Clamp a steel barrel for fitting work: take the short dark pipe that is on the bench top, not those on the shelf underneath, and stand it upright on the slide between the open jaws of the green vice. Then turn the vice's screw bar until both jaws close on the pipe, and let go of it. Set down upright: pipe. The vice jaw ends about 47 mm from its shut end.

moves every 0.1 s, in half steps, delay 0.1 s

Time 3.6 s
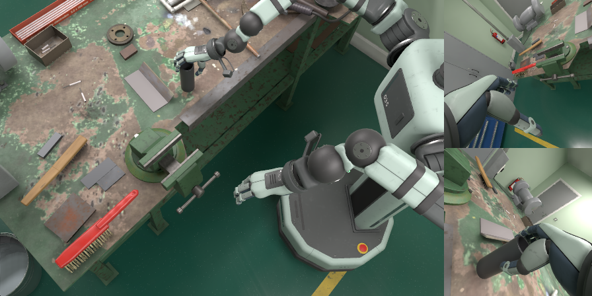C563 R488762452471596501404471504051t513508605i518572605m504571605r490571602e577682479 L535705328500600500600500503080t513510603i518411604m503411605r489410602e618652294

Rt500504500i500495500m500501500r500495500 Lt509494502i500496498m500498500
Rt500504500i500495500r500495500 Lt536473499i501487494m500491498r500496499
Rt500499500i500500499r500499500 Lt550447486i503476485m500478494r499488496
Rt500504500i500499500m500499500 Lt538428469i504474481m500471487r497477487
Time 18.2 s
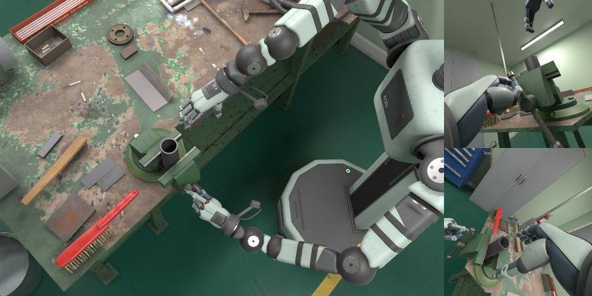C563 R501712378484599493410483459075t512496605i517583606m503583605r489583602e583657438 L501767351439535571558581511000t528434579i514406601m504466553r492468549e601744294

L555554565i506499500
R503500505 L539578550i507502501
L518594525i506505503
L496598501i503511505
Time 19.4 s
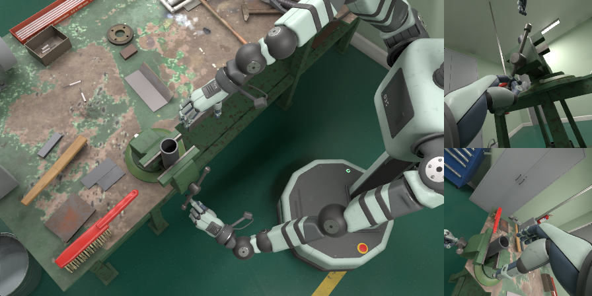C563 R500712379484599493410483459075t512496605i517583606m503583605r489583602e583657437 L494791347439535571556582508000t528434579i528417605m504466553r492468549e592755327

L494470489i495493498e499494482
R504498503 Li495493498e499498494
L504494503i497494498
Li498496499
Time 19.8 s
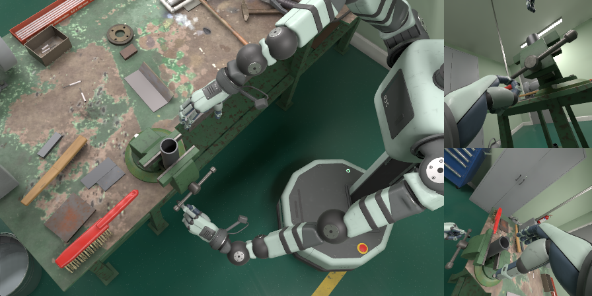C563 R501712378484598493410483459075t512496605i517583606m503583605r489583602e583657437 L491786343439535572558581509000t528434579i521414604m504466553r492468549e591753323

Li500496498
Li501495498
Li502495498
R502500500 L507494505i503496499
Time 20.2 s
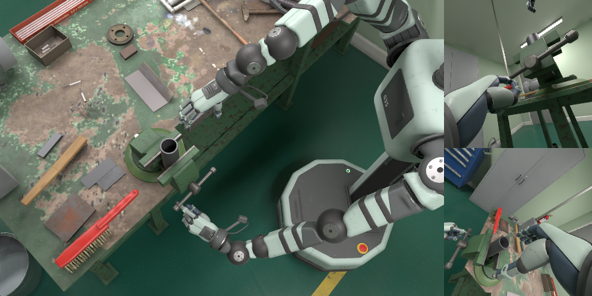C563 R501712378484599493410483459075t512496605i517583606m503583605r489583602e583657437 L491786343440535572558581509000t528434579i520411603m504466553r492468549e591753323

Li503496499
L508494503i503496499
hold
Li502497499
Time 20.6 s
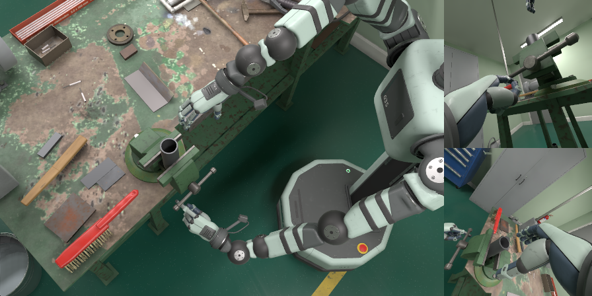C563 R500712378484599493410483459075t512496605i517583606m503583605r489583602e583657437 L491786343440535572558581510000t528434579i522407602m504466553r492468549e592754322

Li503498499
L504492503i503498499
L502488500500500502500i503499499
L500484500i503498499
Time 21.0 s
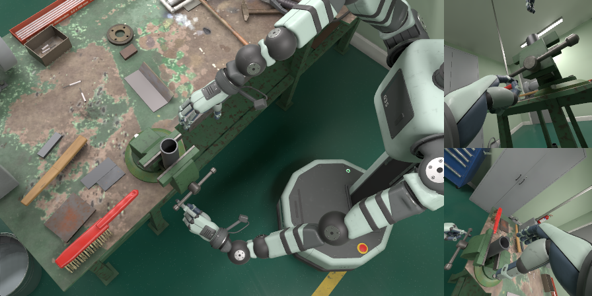C563 R500712378484599493410483459075t512496605i517583606m503583605r489583602e583657437 L491786343440535572558581510000t528434579i524406602m504466553r492468549e592754321

L502482500i502498499
L504482501i501498499
L504484501
L504486501
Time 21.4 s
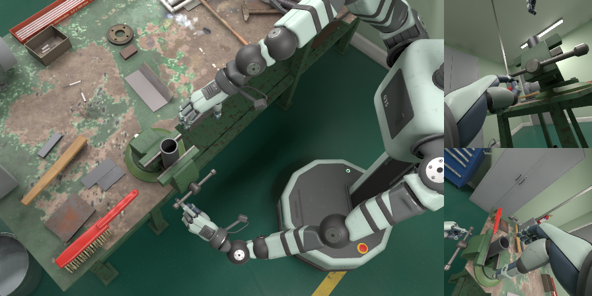C563 R500712378484599493410483459075t512496605i517583606m503583605r489583602e583657437 L491783343439534572558581510000t528434579i525407602m504466553r492468549e593753319

L504484503
L504482503
L504482503i500497498
L504496503
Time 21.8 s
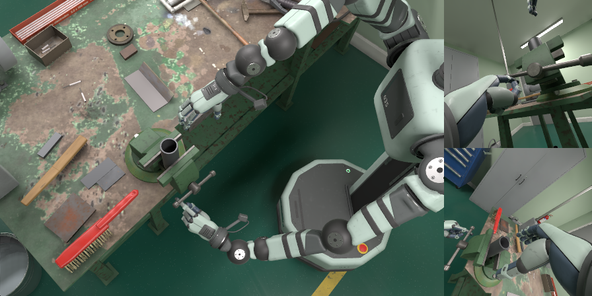C563 R500712378484599493410483459075t512496605i517583606m503583605r489583602e583657437 L491781343439535572558581510000t528434579i525409603m504466553r492468549e594753315

Li501495498
L504500503
hold
Li501498499
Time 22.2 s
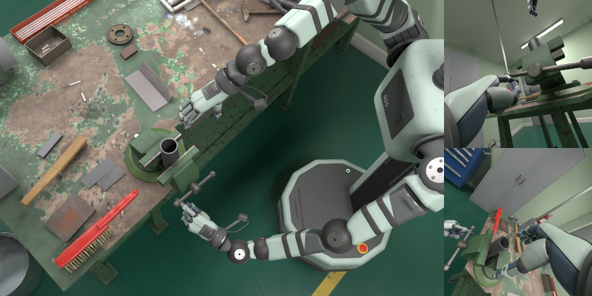C563 R501712378484599493410483459075t512496605i517583606m503583605r489583602e583657437 L491781343439534572557581510000t528434579i524407601m504466553r492468549e593753317

hold
hold
L508506499500498500500i500499500
L515518496
L529518482i499501501
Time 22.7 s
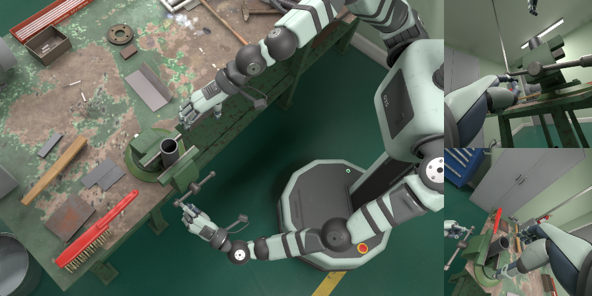C563 R501712378484599493410483459075t512496605i517583606m503583605r489583602e583657437 L491783342439534571557581510000t528434579i525405601m504466553r492468549e593753317

L544508466i499502501
L555502456
L558498454
L546496463i500501500
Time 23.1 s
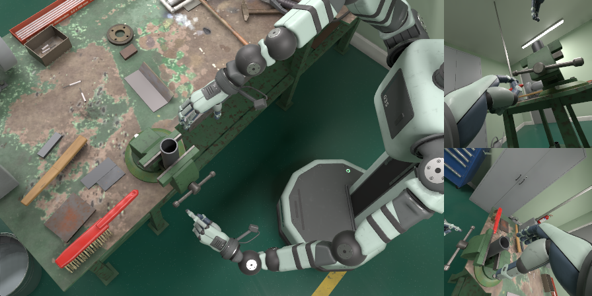C563 R501712378484599493410483459075t512496605i517583606m503583605r489583602e583657437 L500785334439535571558581510000t528434579i524407602m504466553r492468549e600755309

L530496478
hold
L504498501
hold
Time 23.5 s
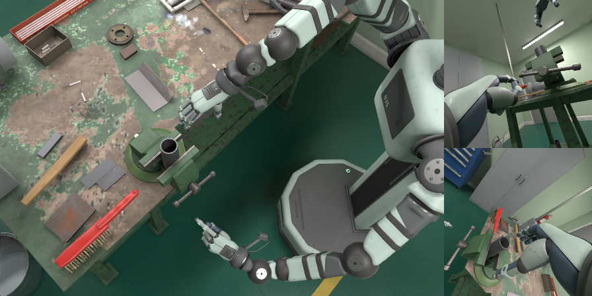C563 R500712378484599493410483459075t512496605i517583606m503583605r489583602e583657437 L505785329439534571557581510000t528434579i524408602m504466553r492468549e606755302

hold
hold
hold
L502498502
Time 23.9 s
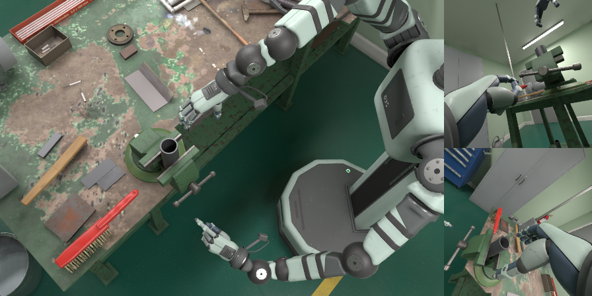C563 R501712378484599493410483459075t512496605i517583606m503583605r489583602e583657437 L505785329439534571557581510000t528434579i524408602m504466553r492468549e606755302

L500498502
hold
L502498502
hold
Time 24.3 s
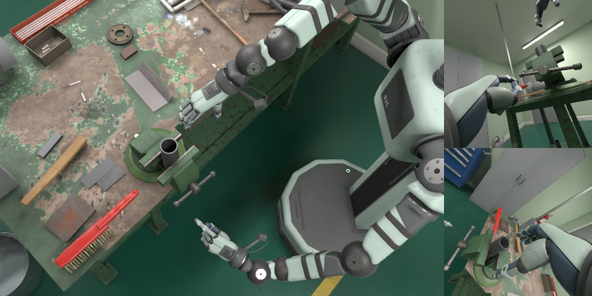C563 R500712378484599493410483459075t512496605i517583606m503583605r489583602e583657437 L505785329439534571557581510000t528434579i524408602m504466553r492468549e605755302

hold
hold
hold
hold
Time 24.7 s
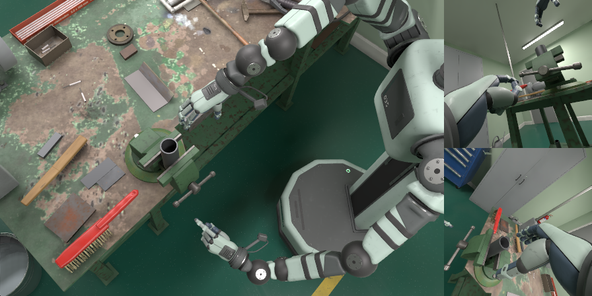C563 R501712378484599493410483459075t512496605i517583606m503583605r489583602e583657437 L505785329439534571557581510000t528434579i524408602m504466553r492468549e605755302

hold
hold
hold
hold
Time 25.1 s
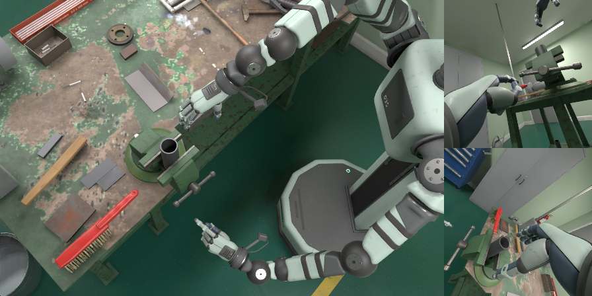C563 R501712378484599493410483459075t512496605i517583606m503583605r489583602e583657437 L505785329439534571557581510000t528434579i524408602m504466553r492468549e605755302

done
